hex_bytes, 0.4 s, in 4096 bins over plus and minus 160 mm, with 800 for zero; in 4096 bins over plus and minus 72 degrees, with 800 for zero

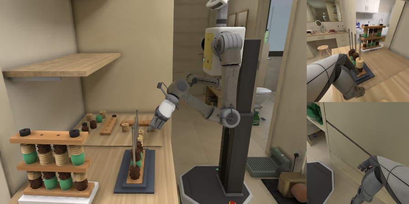R 250 558 1603, 38 93 0, -93 38 0, 104, tips 9 -10 133, 25 112 135, 7 113 135, -11 113 131. L -19 409 875, -54 84 11, 15 -3 99, 24, tips 14 -23 134, 16 -78 135, 7 -47 80, -11 -44 71. Base. Camera 1400, 0 31 95, 100 1 0

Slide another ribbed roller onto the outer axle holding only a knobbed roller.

7FC8058008008008000008008008008008008008008008008008008008A7ADF9C58067F17F9C5A800800800800800800800800800800800800800800800
